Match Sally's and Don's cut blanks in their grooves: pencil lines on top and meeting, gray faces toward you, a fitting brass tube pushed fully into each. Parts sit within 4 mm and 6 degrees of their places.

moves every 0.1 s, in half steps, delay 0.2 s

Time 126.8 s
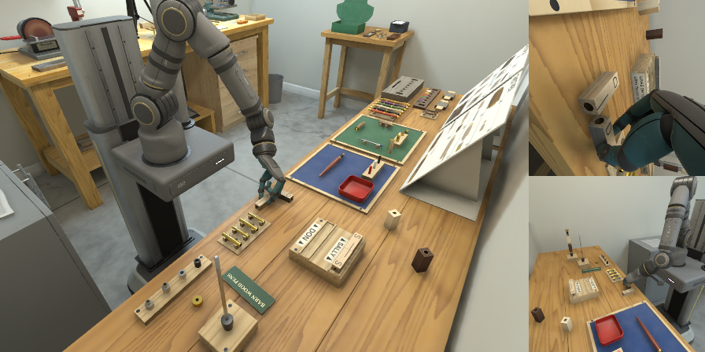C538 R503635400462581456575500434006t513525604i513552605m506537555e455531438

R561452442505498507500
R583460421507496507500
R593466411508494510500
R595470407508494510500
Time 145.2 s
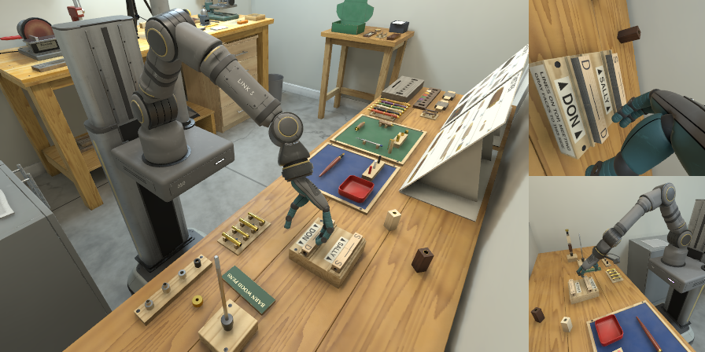C538 R520620357472590467592516463049t513507605i518566605m504570605e449536415

R446494505550454494500t500511500i500495500m500488500e404534420
R444496505548454490500t500509500i500495500m500495500e406548421
R440498504547454486500t500503500m500495500
R440498504544452481500t500502500i500499500m500499500
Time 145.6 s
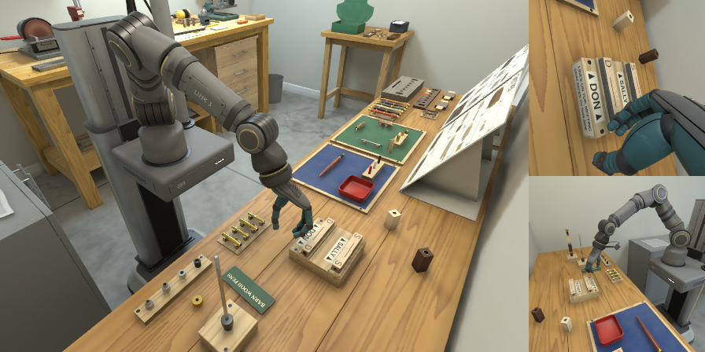C538 R513620359479596484597520490025t513519605i518557605m504557606e433540402

R438502506540450479500t500503499i500497499m500497499
R438504507535450474500t500502500i500499500m500499500
R438508507527448472500t500503500i500498500m500499500
R437512509521446471500t500503500i500498500m500499500
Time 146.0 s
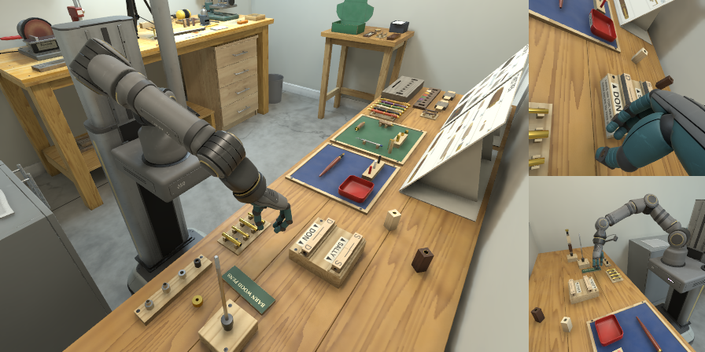C538 R503620360491600504597508523018t513523604i517553605m504554605e419551392

R437516509513442472500t499500500i500501500m499500500
R439520510509442473500t500499500
R441522510502442476500t500499500
R448526509498448479500
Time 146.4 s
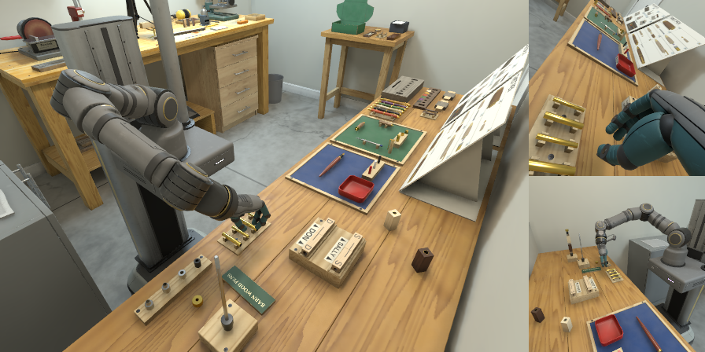C538 R492622363505599515584488553016t513525604i517553605m503554605e410562387

R460530507496460485500
R477532504497474491500
R489522502
R496512501
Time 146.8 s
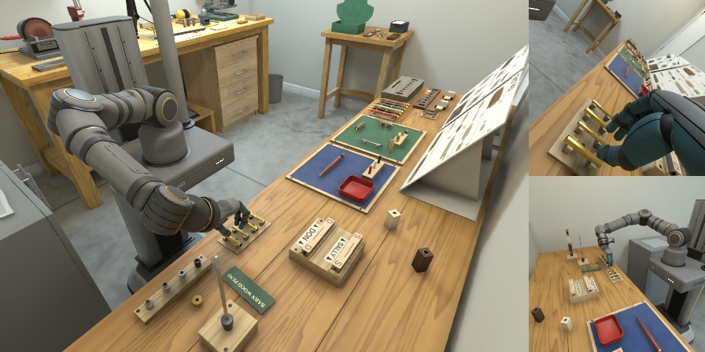C538 R484627364513598517563479575017t513525604i518554605m503554605e408568386

hold
hold
hold
hold
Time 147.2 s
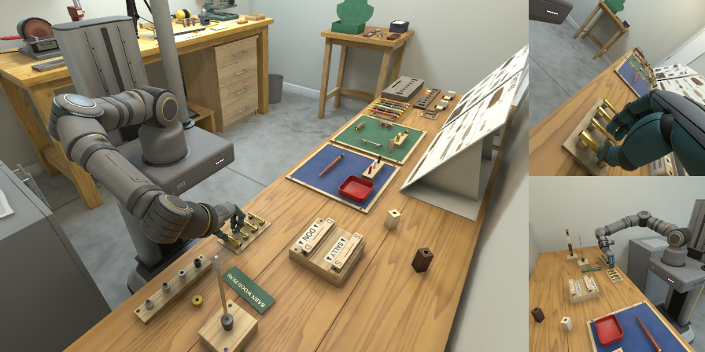C538 R483629364513598517560479577017t513525604i518554605m503554605e408569385

hold
hold
R502498498
hold
hold
R502500500
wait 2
R500512500
R500522502498498500500
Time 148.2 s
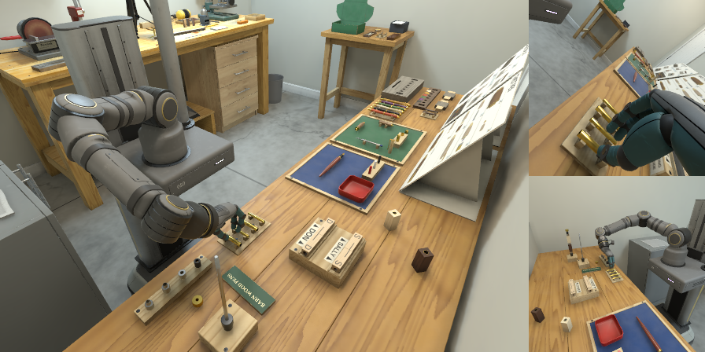C538 R483629364513598517560479577017t513525604i518554605m503554605e408569385

R500530502
R500528500
hold
hold
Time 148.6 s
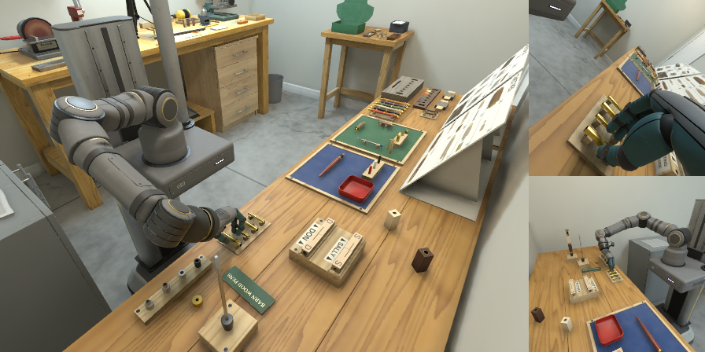C538 R483633365513598516560479578017t513525604i518554605m503554605e408571385

R500502500
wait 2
Rt500503500i500497500m501497500
Rt500505500i500495500m501495500
Ri500495500m500495500
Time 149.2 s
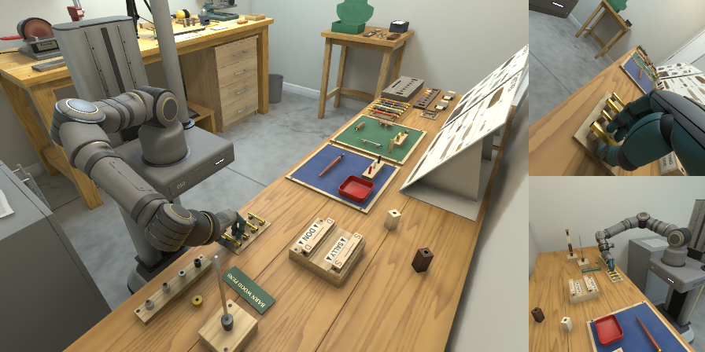C538 R483634364513598516560480578016t513525604i517554605m503554605e408571385

Rt500505500i500495500m500495500
Rt500504500i500494500m500495500
Rt500501500i500498500m500499500
Rt500504499i500497499m500499499
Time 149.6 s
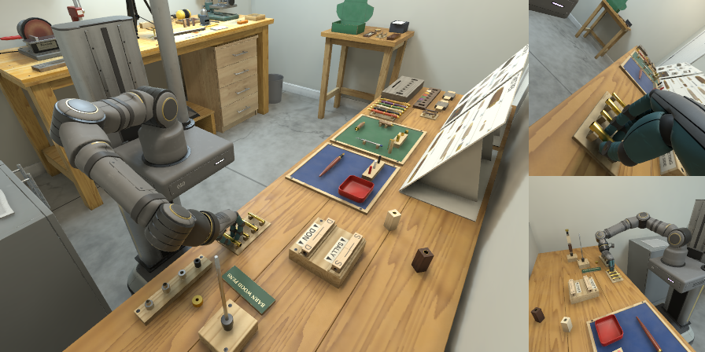C538 R483634365513598516560480578007t513529605i518548606m504548606e408571385

Ri500498498
hold
Rt500504498
hold
hold
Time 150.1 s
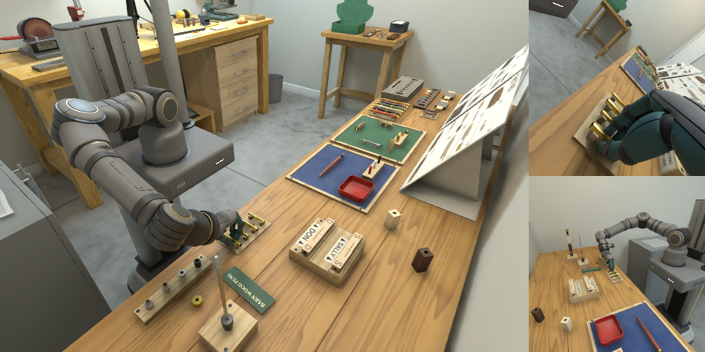C538 R483634365513598516560480578006t513529605i518548605m503549605e408571385

hold
hold
Rt501503499
hold
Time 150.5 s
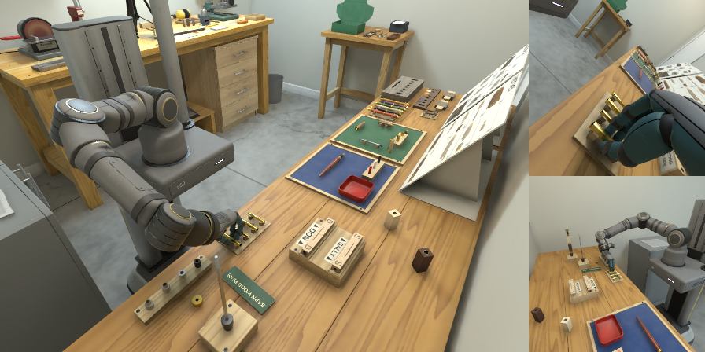C538 R483634364513598516560480578006t513530604i518548605m503549605e408571385

hold
hold
Rt500504499
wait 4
R502480500500502498500
R508464501502506498500
R527452507503520496500e484482509
R548454514505536495500
R568458520506552491500
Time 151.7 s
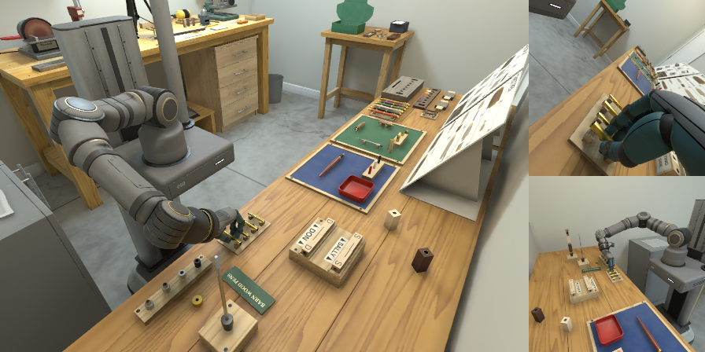C538 R484631365514598516561479576006t513529604i518548605m503549605e407569385

R577462524504560489500
R581468524504564489500
R583474527504564489500
R583482527502564486500
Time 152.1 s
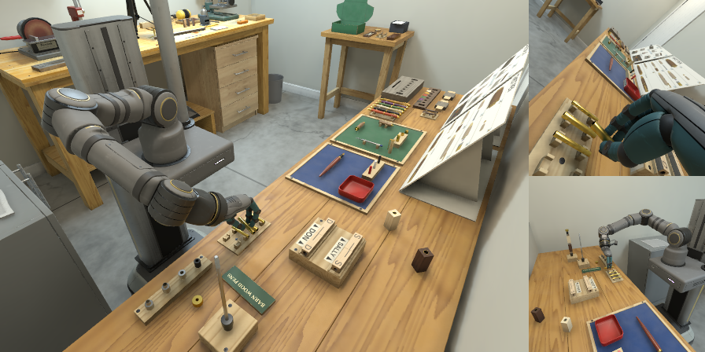C538 R496623368523596513580474554006t513529604i518548605m503549605e403564388

R585486527500564486500
R585490527498564486500
R585492527498564487500
R585498527498564487500
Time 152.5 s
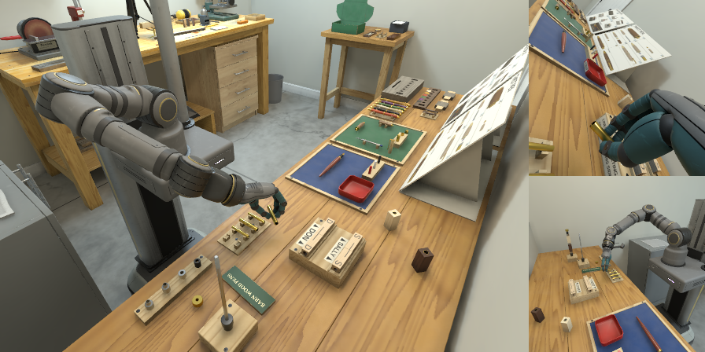C538 R511620372533594503592467520006t513529604i518548605m503549605e405557391

R585500527496564487500
R584506529494564487500
R585508527492566488500
R585512527492566490500e640474536
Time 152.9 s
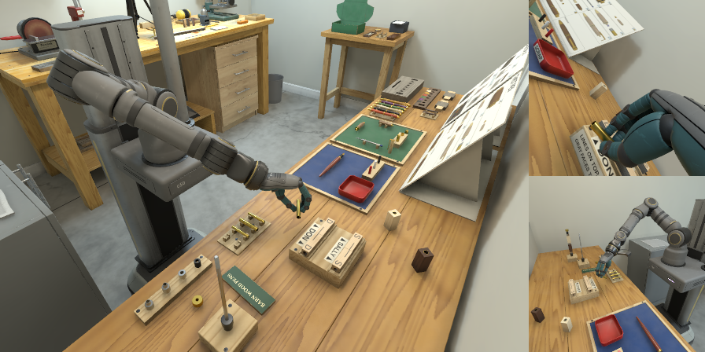C538 R526620376538592489591460485006t513529604i518548605m503549605e419547395

R585516525490564490500
R579524524491560492500
R570530520491554494500
R549536509492540497500
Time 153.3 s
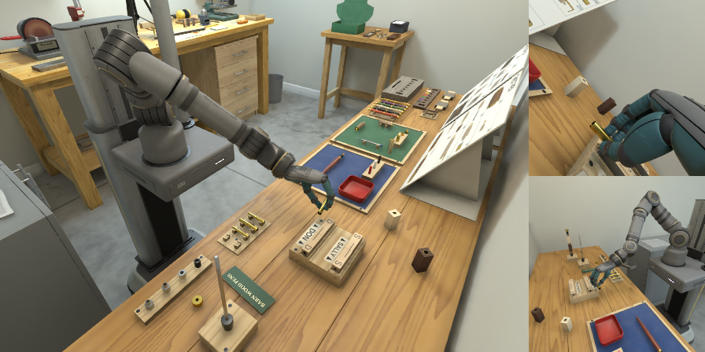C538 R540622379536588470576453454006t513529604i518548605m503549605e443545400

R529536497494526499500
R512526492
hold
hold
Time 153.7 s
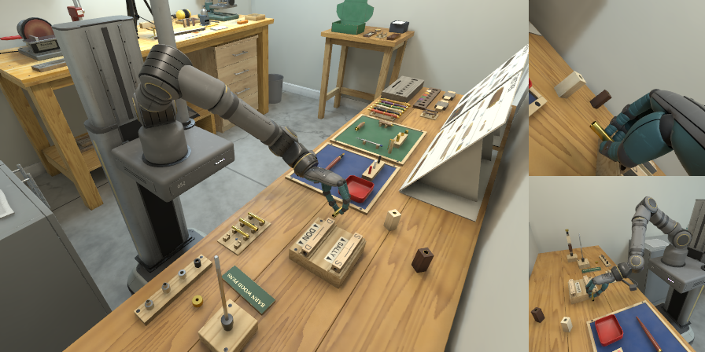C538 R548628380530586459563450440006t513529604i518548605m503549605e455553400

hold
R495498495497502504500
R490500488495504505500
R490500488495504505500
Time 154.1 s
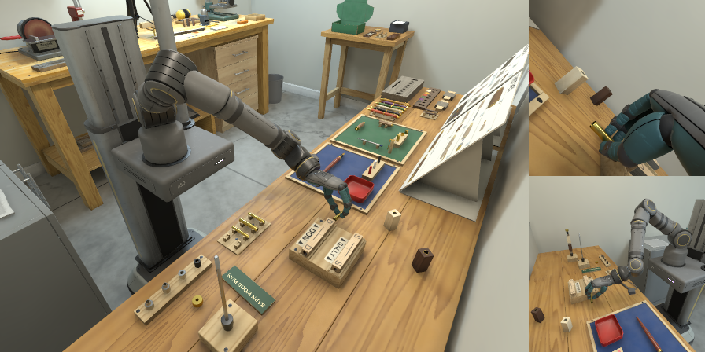C538 R548629380529586458562450440006t513529604i518548605m503549605e456553400

R492500488
hold
R497500493500500502500
R499500496500498500500
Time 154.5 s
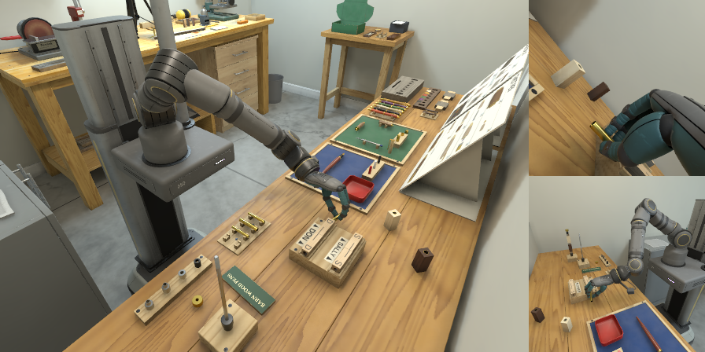C538 R547629378526586456562450440006t513529604i518548605m503549605e456553400

R499500496502494498500
R494498497505488497500
R492496497505482495500
R489496496507480495500e464494484
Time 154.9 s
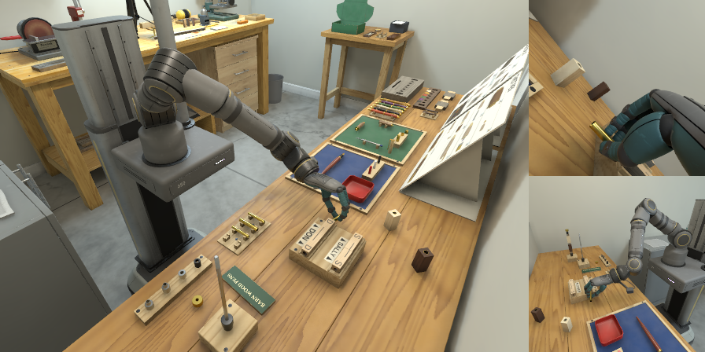C538 R547629377528586458564450441006t513529604i518548605m503548605e454552400

R487498496507480495500
R487498492505484497500
R488498490
R493498491
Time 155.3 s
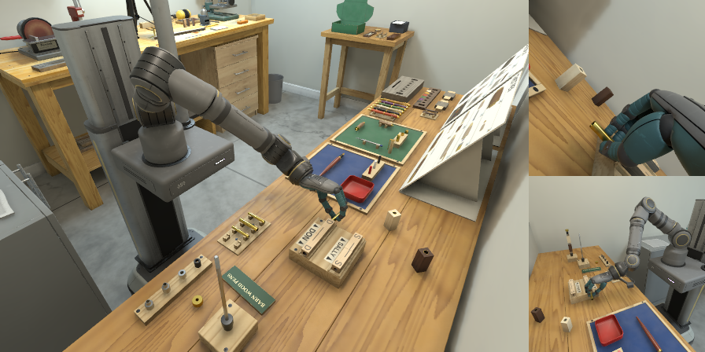C538 R545628377535586464569450448006t513529604i518548605m503549605e448551397

hold
hold
hold
hold
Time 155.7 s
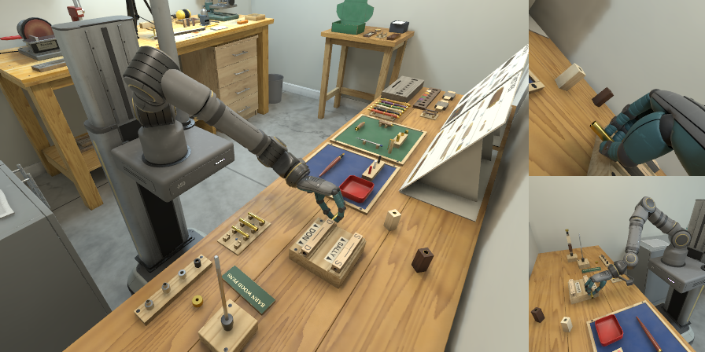C538 R544628376536587465570450449006t513529604i518548605m503548605e447551397

Rt500503499i500498499
Rt500501500i500499500m500499500
Rt500499500i500501500m500501500
Rt500499500i500502500m500502500
Rt500498500i500502500m500503500
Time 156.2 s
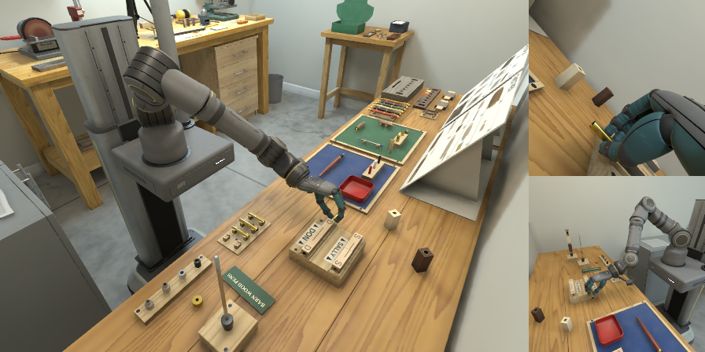C538 R544628376536587465570450448008t513529604i518549605m503549606e447551397

Rt500497500i500503500m500503500
Ri500503500m500504500
Rt500498500i500503500
hold
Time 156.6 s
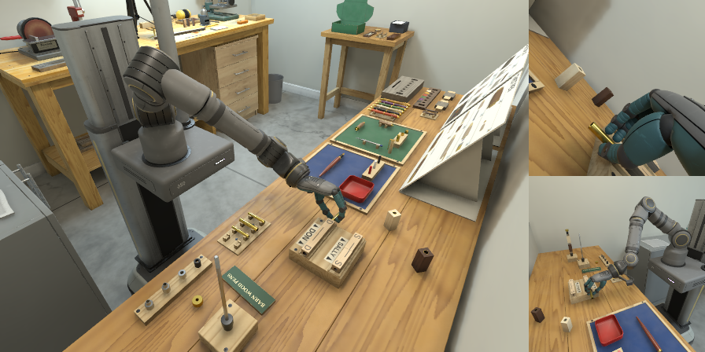C538 R544628376536586465570450448014t513526604i518552605m503552605e447551397

Rt500499500
Ri500501500
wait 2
R511500516
R523500530
R531500542
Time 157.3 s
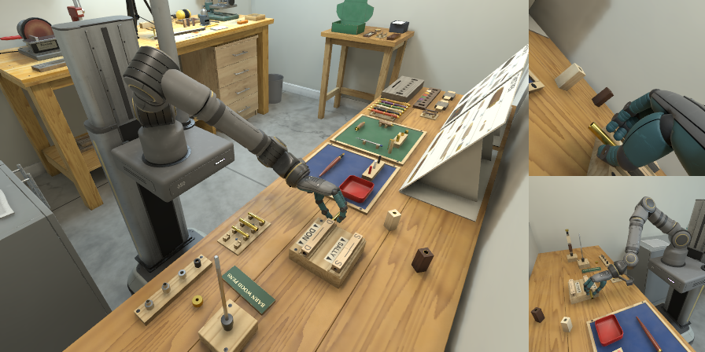C538 R545628377536586465570450448017t513525604i518554605m503554605e448551397

R532498540
R528498525500502502500
R525496508501504504500
R521496496501506504500
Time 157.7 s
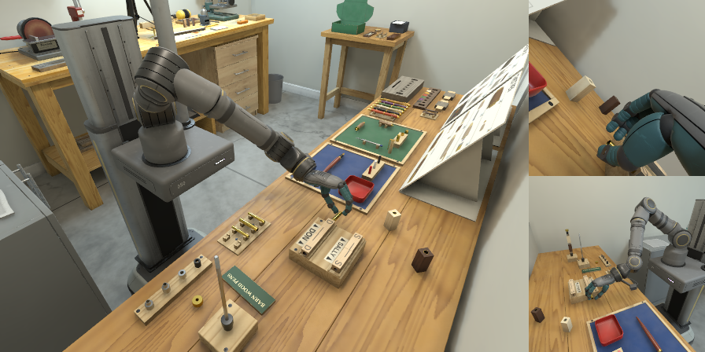C538 R551628383535587464570451448017t513525604i518554605m503554605e453552399

R517496493501506504500
R508496489
R496498485502502502500e493502495
R487496480
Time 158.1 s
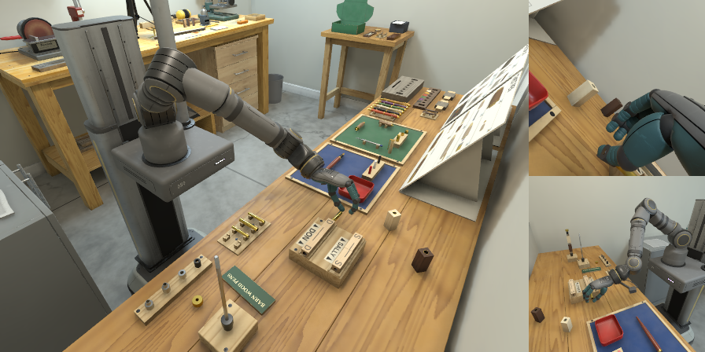C538 R553628382532588464569453446017t513525604i518554605m503554605e456552401

R481496479
R482492477
R480492476
R480492472
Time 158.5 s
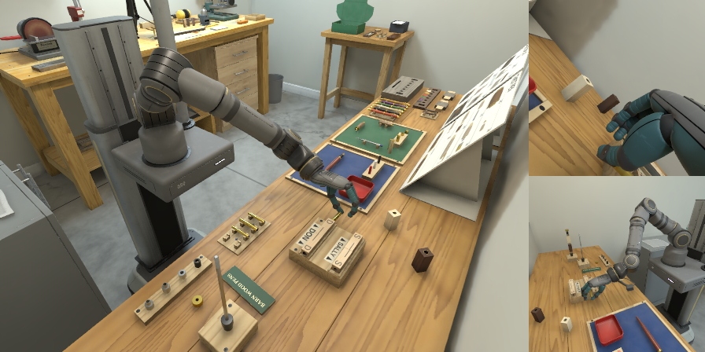C538 R551627379531588465569453445017t513525604i518554605m503554605e453552399

R478492472
R482494475
R483496479
R487496482
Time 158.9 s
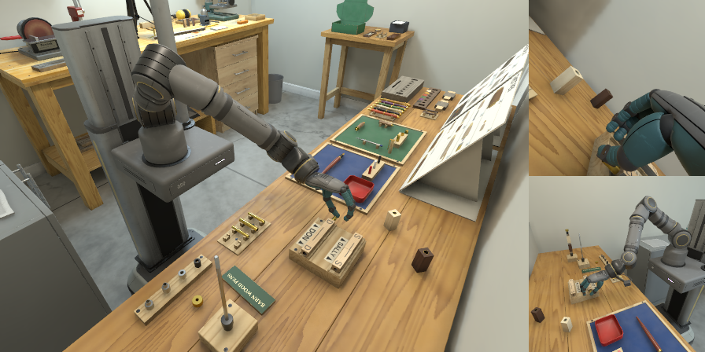C538 R547626374531588465569453445017t513525604i518554605m503554605e450550399

R488498486
hold
hold
R498500498
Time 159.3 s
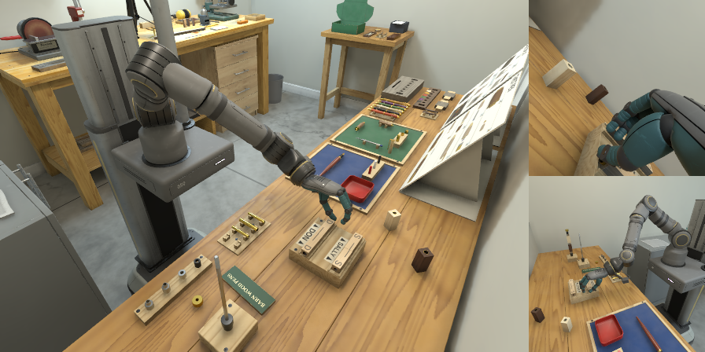C538 R545626372531588465569453445017t513525604i518554605m503554605e448549399

hold
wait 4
R505484509t500501500m500499500
R507468519500502500500t500503499i500498499m500498499e500482514
R492454525502514502500t500501500i500499500m500499500e495466528
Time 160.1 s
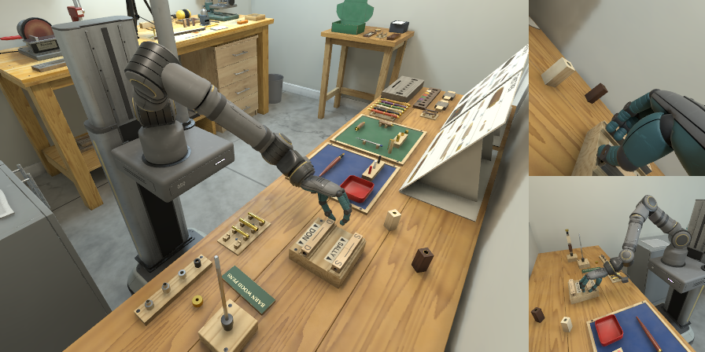C538 R545626372531588465569453445017t513525604i518554605m503554605e448549399

R470450523504528503500t500503500i500498500m500499500
R450466520508546503500t500502500m500499500
R439486514509556506500
R433502511511564506500t500498500i500501500m500501500
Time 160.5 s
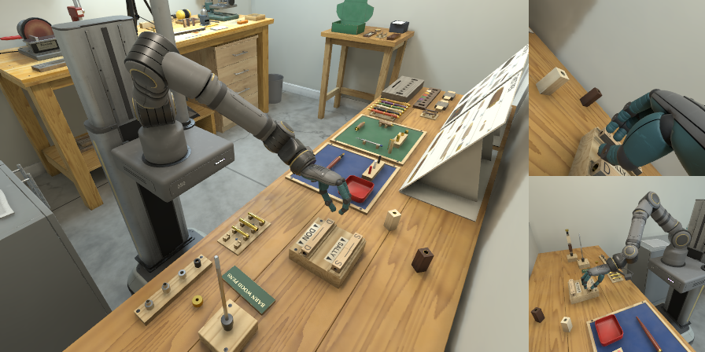C538 R543618376527589463564454438013t513527604i518553605m503553605e447542405

R432510508513566504500m500501500
R432512508514566502500e517506505
R430512506512566502500e516510499
R430514506512568502500
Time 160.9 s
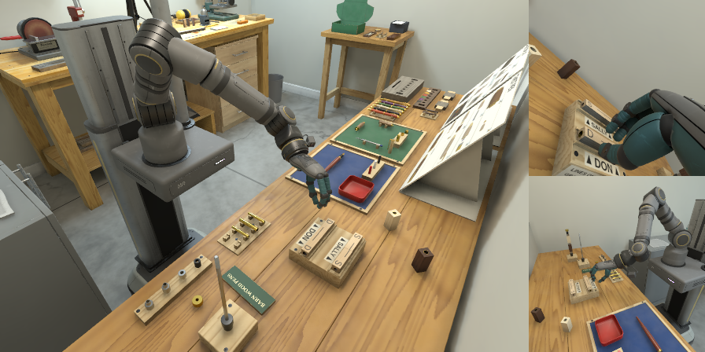C538 R531618378511592462537461416014t513526604i518553605m503553605e450541408

R430514506512568500500
R432514506513568498500
R430514506513566496500
R430516506511566496500
